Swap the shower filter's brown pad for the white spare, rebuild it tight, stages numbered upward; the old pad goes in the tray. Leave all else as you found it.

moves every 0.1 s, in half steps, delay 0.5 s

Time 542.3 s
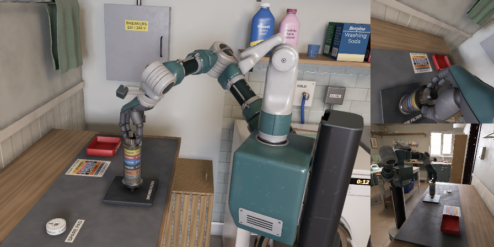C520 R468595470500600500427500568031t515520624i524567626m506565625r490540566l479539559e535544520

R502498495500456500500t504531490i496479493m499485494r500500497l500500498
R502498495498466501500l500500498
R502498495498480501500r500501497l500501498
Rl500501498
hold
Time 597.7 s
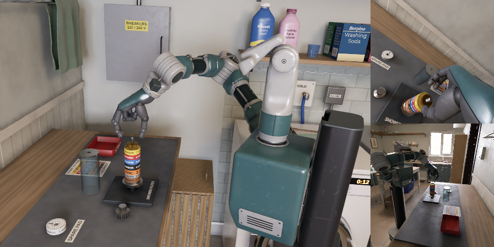C520 R468590466500600500401500514045t515517624i524577625m506576625r490541566l479539560e542551530

hold
hold
hold
hold
R502500495
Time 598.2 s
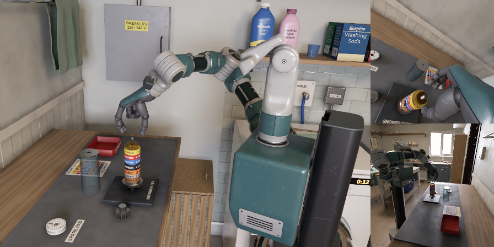C520 R469590469500600499405500530045t515517624i524577625m506576625r490541566l479539560e543548529

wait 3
R501508497
R499520498
R499534498
R499542498
R501538497
R501526497
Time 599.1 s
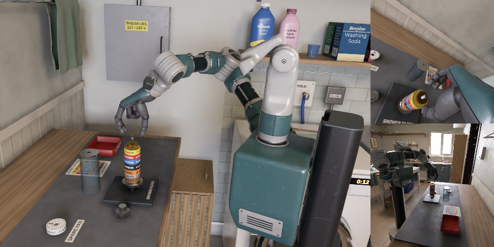C520 R469590469500600500405500530045t515517624i524577625m506576625r490541566l479539560e543548529

R501512497
hold
hold
hold
Rt500507500i500495500m500495500
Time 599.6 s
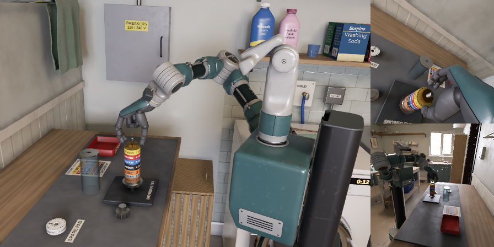C520 R468598469500600500405500530045t515517624i524577625m506576625r490541566l479539560e541551530

hold
Ri500495500m500495500
Rt500505500i500495500m500495500
Rt500504500i500495500m500495500
R500500496502500499500t500504500i500495500m500495500
Rt500505500i500495500m500495500
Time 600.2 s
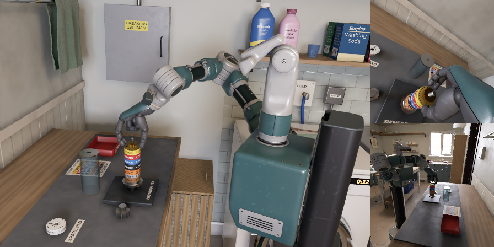C520 R468600469500600500405500530040t515520625i524574625m506574625r490541566l479539560e541552530

Rt500499500i500499500m500495500
Rt500503499i500498499m500499499
Rt501510497i499495498m500497498r500500498l500501499
Rt502517495i499492498m500495497r500500497l501500497
Rt501513497i499494499m500495499
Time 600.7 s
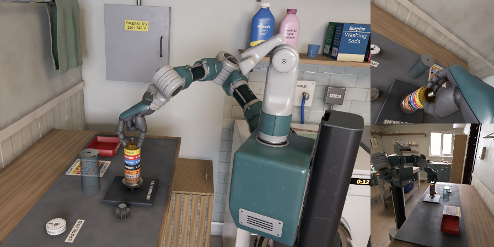C520 R468600469500600500405500530026t515526625i524567626m506566625r490541566l479539560e540552530

R501498497500496500500m500495499r500500497l501501497
R501498497500488500500t501512497i499493498r500500497l501501497
R501496497500480500500t501513497m500495498
R501496497500472500500r500500497l500500498e516514517
R501494497500468500500l500500498
R501494497499466503500t501515496i499492498m500494498r500501497l500500498
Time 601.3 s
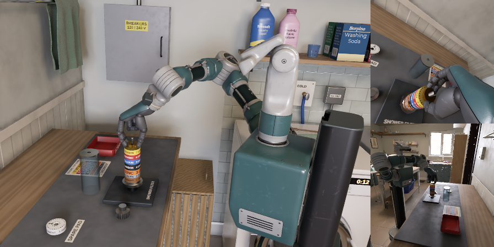C520 R468600469500600500404500529024t515527624i524567626m506565625r490540563l479539557e540552530

R500494496499468503500i499491498r500501497l500501498
R501492497500468500500t502517495m500493497
R500492496500470500500r500501498l500501499
R500492496500474500500r500501499l500501499
R502492495500482500500
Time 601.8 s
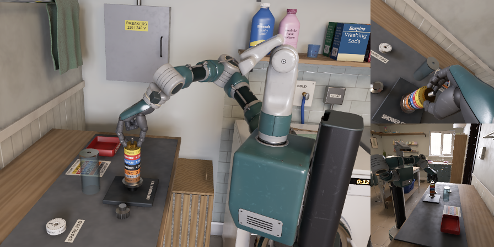C520 R468600469500600500400500505024t515528624i524567625m506565625r490541559l479540553e544556534

hold
hold
hold
R500494496499486503500
R500494496499470503500
